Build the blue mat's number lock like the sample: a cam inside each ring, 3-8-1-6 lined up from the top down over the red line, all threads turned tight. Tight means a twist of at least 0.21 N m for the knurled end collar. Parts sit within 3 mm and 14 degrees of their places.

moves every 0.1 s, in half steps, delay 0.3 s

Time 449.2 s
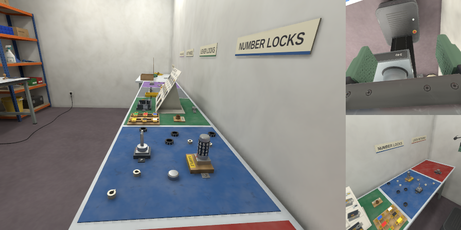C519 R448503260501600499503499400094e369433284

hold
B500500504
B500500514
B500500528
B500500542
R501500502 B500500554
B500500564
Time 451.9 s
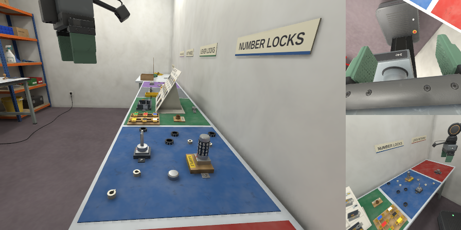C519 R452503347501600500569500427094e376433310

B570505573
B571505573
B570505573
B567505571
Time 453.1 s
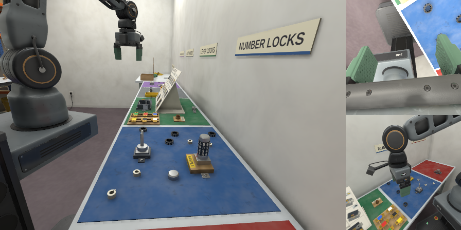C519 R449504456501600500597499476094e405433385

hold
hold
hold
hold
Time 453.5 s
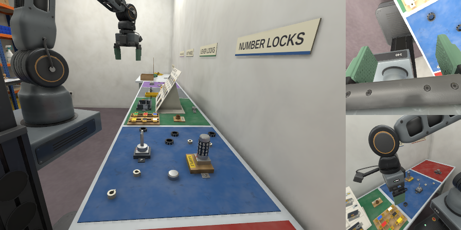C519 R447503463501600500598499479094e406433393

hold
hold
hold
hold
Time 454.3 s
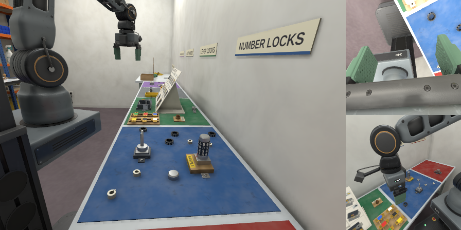C519 R447503463501600500598499479094e406433392

R550520395500530500466
R550526391500530500500
R547530390499530498500
R546532388497528499500
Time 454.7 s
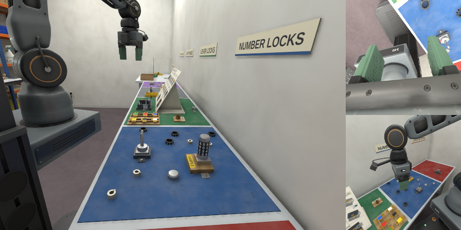C519 R455504447500600500593500464065e403433386

R542532389497526499500
R542536389500526500500
R536540387499526498500
R532542387497526499500
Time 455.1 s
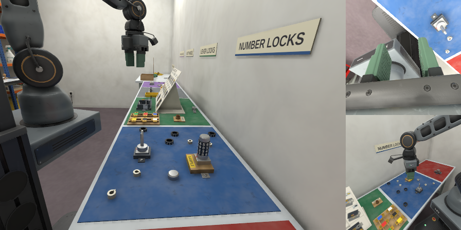C519 R464510424499600500584501446045e398433381

R528544389497526499500
R528548389499524498500
R522554390499524498500
R519558392497524499500
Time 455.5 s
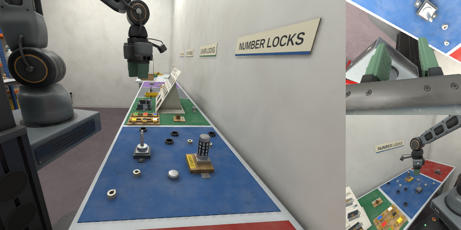C519 R472518401500600500572501431045e397433382

R516566396498524501500
R515574401498524501500
R511584407497522499500
R508592418497520499500
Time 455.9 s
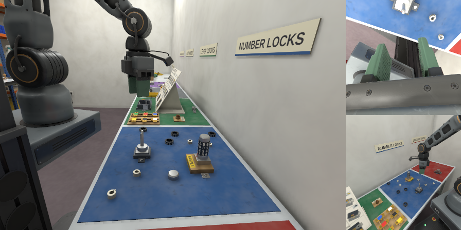C519 R476530378500600500559500419045e405433383

R507600433499518498500
R504606445499514498500
R502600462497510499500
R500588479498506501500
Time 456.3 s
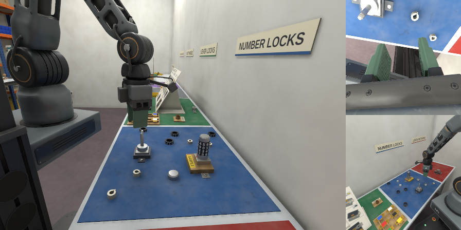C519 R478547360500600500545501411045e421436377

R501568490
R500550496
R499526498499500498500
R500508500
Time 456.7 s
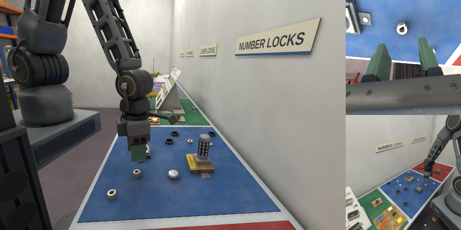C519 R479567353499600500539501408045e437444369

hold
hold
R499510503500508500500
R496518502500516500500
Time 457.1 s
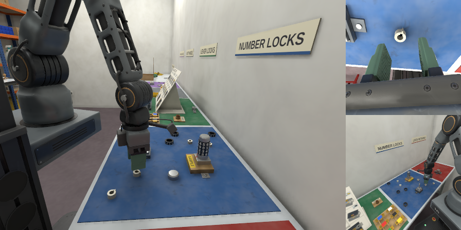C519 R479572353500600500539500408045e442447366

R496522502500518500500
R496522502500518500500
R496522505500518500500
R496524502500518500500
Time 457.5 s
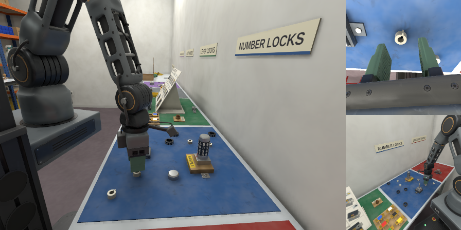C519 R479574353500600500533500405045e444448366

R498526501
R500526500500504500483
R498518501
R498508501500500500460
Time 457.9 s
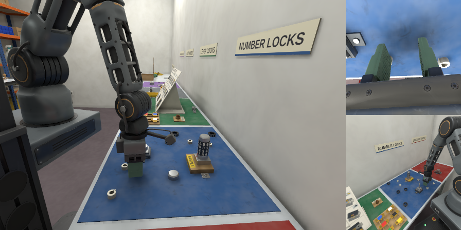C519 R478579353500600500520500402045e447451365

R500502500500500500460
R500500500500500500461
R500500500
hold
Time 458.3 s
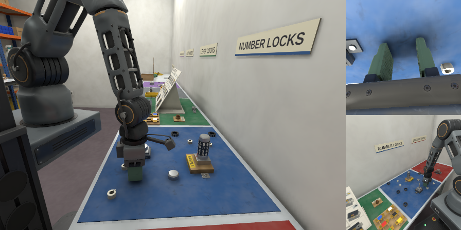C519 R478582354500600500520500402039e450454364

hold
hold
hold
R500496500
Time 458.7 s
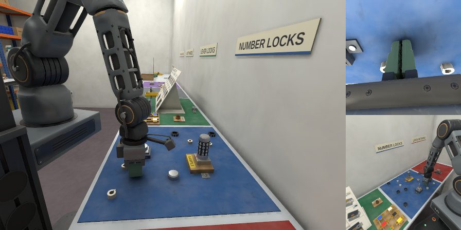C519 R478583354500600500520500402000e450454364

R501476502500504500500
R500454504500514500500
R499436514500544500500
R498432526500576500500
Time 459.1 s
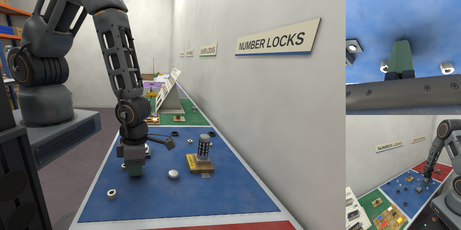C519 R478582354500600500519500402000e450454364

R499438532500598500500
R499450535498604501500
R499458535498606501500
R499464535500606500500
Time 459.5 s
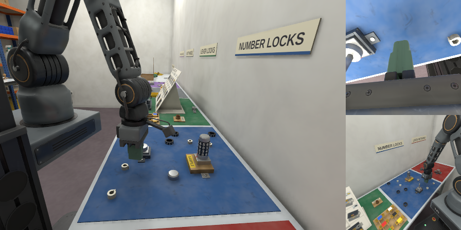C519 R478570356500600500490500401000e441446369

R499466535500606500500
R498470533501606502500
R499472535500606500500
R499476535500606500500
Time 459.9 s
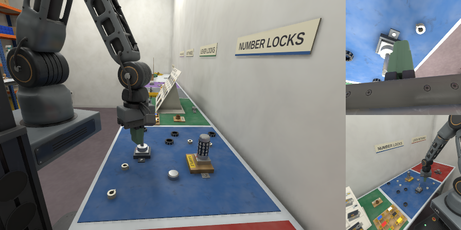C519 R477560365500600499418500442000e433440375

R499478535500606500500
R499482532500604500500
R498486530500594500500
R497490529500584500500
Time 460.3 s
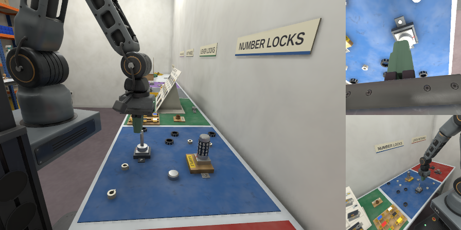C519 R477554372500600500401500515000e427437379

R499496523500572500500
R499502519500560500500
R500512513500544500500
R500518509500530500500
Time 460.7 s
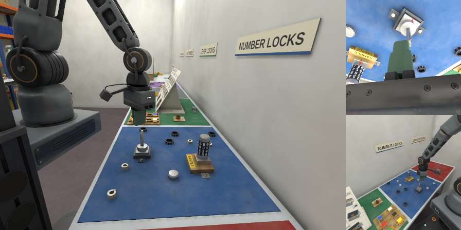C519 R476552378500600500431500572000e424436381

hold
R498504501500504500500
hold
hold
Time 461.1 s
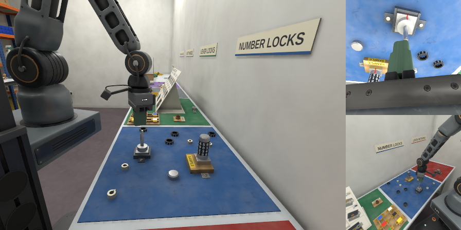C519 R476554381500600500455500589000e425437382

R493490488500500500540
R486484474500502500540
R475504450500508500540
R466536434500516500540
